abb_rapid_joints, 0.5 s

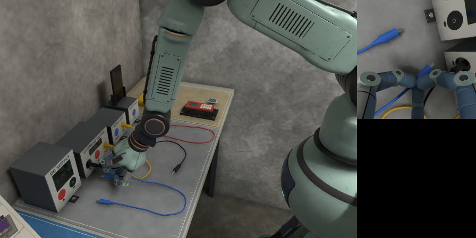R joints -6 52 110 -9 -20 62, 569 80 34, 52 12 -84, 61 -75 27, 3, tips 0 -9 132, 7 5 129, -8 7 133. Torso joints 316. Base. Camera 210 597 625, 25 -80 -54, -95 -30 0
MoveAbsJ [-6.3,52.5,109.9,-9.3,-19.5,62.5], vmax, fine, tool0;
g_MoveTo 2.7;
Set_thumb [0.0,-8.8,132.3];
Set_index [7.5,4.7,128.7];
Set_middle [-7.8,7.0,132.7];
Set_torso [315.6];
Set_base [0.0,0.0,0.0];

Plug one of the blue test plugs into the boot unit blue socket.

MoveAbsJ [-4.9,50.6,111.6,-10.3,-19.9,63.3], vmax, fine, tool0;
g_MoveTo 0.0;
Set_thumb [0.0,-4.7,130.3];
Set_index [7.4,3.7,129.7];
Set_middle [-1.7,1.0,127.7];
Set_base [0.2,0.0,0.0];
